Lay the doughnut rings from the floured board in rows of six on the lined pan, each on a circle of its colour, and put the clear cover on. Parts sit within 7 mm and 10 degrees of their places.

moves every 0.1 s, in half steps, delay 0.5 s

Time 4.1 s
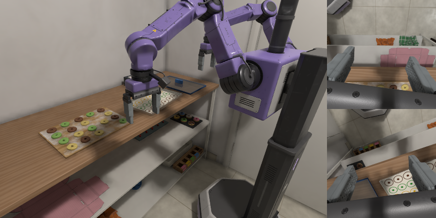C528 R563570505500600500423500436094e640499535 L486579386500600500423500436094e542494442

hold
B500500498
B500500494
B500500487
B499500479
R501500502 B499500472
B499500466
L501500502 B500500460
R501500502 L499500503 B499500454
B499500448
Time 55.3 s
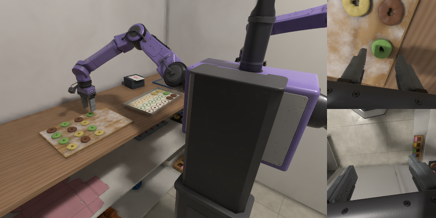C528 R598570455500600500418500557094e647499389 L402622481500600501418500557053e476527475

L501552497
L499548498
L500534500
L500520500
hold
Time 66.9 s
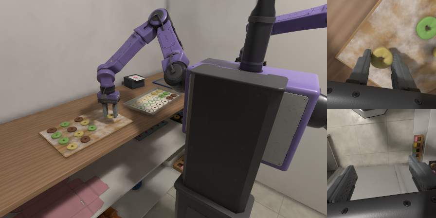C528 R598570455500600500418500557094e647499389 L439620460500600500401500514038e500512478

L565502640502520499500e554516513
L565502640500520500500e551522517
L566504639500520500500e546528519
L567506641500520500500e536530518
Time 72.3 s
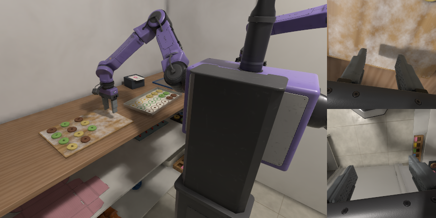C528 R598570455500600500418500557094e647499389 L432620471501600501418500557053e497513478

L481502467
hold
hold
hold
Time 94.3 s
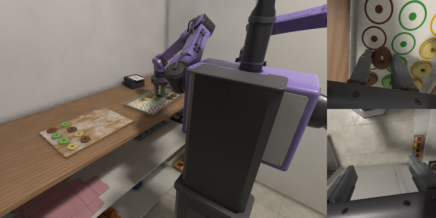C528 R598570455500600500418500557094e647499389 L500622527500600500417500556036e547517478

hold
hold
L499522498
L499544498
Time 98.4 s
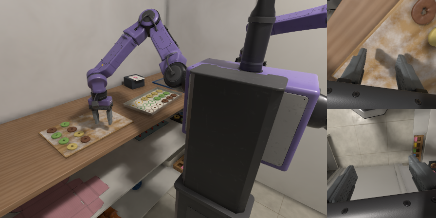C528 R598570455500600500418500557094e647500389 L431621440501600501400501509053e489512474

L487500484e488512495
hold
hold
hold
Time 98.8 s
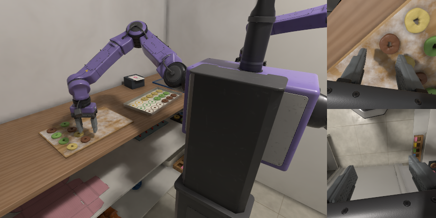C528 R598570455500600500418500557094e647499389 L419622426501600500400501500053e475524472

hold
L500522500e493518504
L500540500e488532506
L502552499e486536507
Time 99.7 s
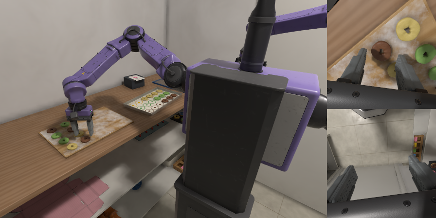C528 R598570455500600500418500557094e647500389 L416624423500600500400500497053e471529472

hold
L500500500499500498482
hold
hold
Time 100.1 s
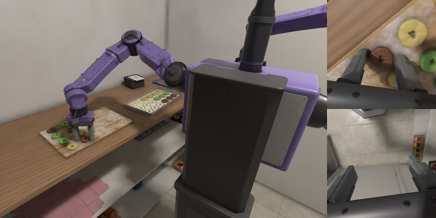C528 R598570455500600500418500557094e647499389 L416630423500600500400500498053e469533472

hold
L500498500
L502482504
L507464510
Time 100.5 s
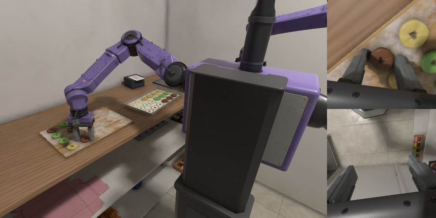C528 R598570455500600500418500557094e647499389 L416631423500600500400500497043e469533472

L525448528501506502500
L545442549500512500500
L569450577500518500500
L584464599500520500500
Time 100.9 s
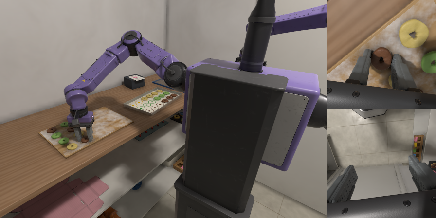C528 R598570455500600500418500557094e647499389 L416631423500600500400500498038e469533472

L595478611500522500500
L600488617500522500500e626450535
L603492618499522498500e629458528
L604494620499520498500e631466523
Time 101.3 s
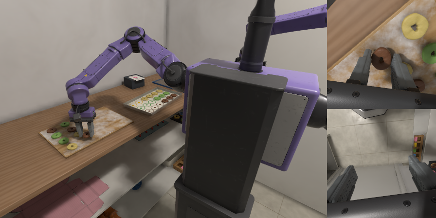C528 R598570455500600500418500557094e647499389 L419625426500600500400500500037e474528474

L606498619499520498500e630470512
L606498619501520497500e628476504
L606500619502522499500
L604500620502522499500
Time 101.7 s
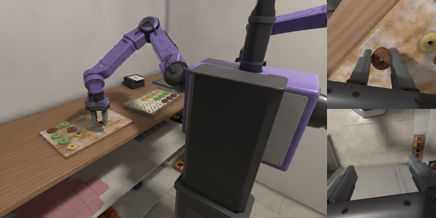C528 R598570455500600500418500557094e647499389 L432620441499600500401499510037e491518479

L604502620502522499500e613490485
L604502620499522498500e605496482
L604504620501520497500e598502481
L605504622501520497500e590506479
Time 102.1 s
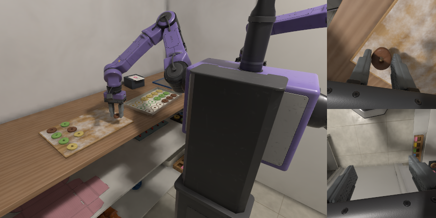C528 R598570455500600500418500557094e647499389 L448619459499600499402500521037e511514482

L605506622502520499500
L605506622502522499500
L605508622502522499500e563516483
L602508621502522499500e555520490
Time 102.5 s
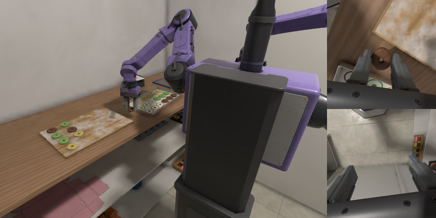C528 R598569455500600500418500557094e647499389 L463620477499600500405499532037e529512480

L595508611502520499500e546524494
L583506597502520499500e535522498
L565506575501516497500
L545502553501512497500
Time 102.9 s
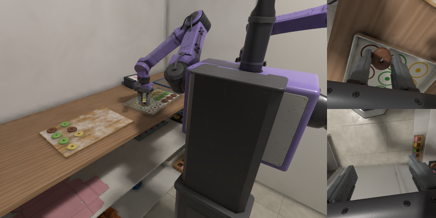C528 R598570455500600500418500557094e647500389 L479621495499600499409500542037e542513477

L527502531
L513500516500504500500
hold
hold
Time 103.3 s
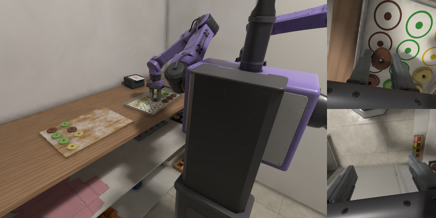C528 R598570455500600500418500557094e647499389 L494622512499600500414500552037e550516476

hold
hold
L499522498502500499500
L499542498
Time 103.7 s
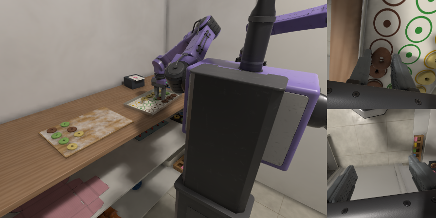C528 R598570455500600500418500557094e647499389 L499622519500600500417500556037e552518476

L499554498
L500550500e495528521
L500536500
L500522500500500500516
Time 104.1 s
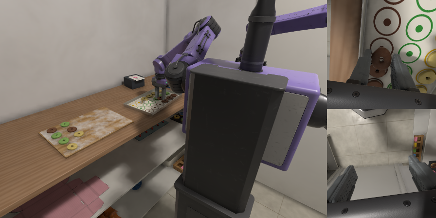C528 R598570455500600500418500557094e647499389 L500622519500600500418500557037e552518476

hold
L500504500
hold
L500498500
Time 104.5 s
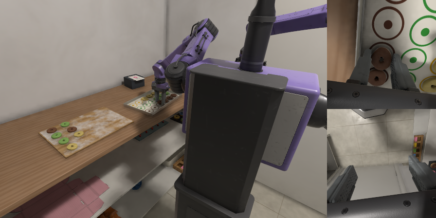C528 R598570455500600500418500557094e647499389 L499630519500600500418500557037e550521479

L498482496
L491462491
L474446475500494500500
L452438455500488500500e490462480
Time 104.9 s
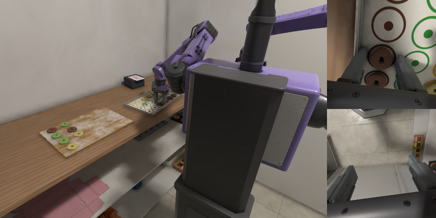C528 R598570455500600500418500557094e647499389 L499632519500600500418500557053e550523480

L427448432500482500500e478464487
L405460411500478500500e462470497
L393476400500478500500e446476508
L387486394500478500500e434480516
L385492393498478501500e425486520
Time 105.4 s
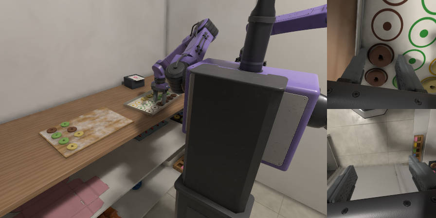C528 R598570455500600500418500557094e647499389 L498628518500600500417500556053e550520478

L384496391498478501500e415492523
L384498391498478501500e409498524
L384500391498478501500e402504523
L384500391498478501500e396508520
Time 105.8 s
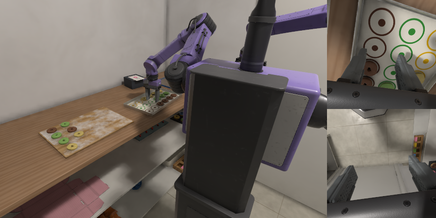C528 R598570455500600500418500557094e647500389 L486620507500600501412500548053e546515477

L384502391498478501500e389512516
L384502391498478501500e384518510
L383504389499478503500e379522505
L382504392501478502500e378528499
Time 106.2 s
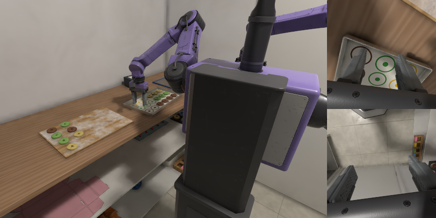C528 R598570455500600500418500557094e647499389 L468619491501600500407500537053e533513480

L381504390501478502500
L382504392499478503500
L382506392498478501500
L384506391498478501500
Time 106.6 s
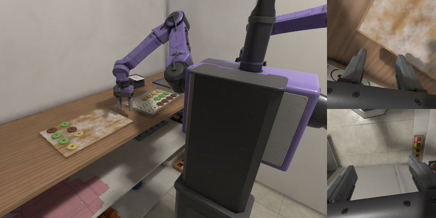C528 R598570455500600500418500557094e647499389 L450620474501600500403501526053e516514483

L385508393498478501500e383558465
L393508400499478503500e397560465
L406508413499478503500
L428506434499482503500
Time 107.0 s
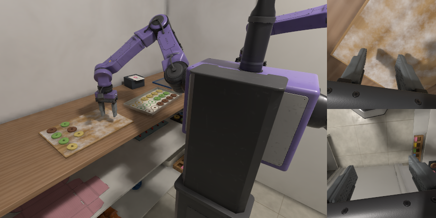C528 R598570455500600500418500557094e647500389 L433620458501600501401501515053e497518482

L450502454
L471500474500492500500
hold
L495500496500498500500
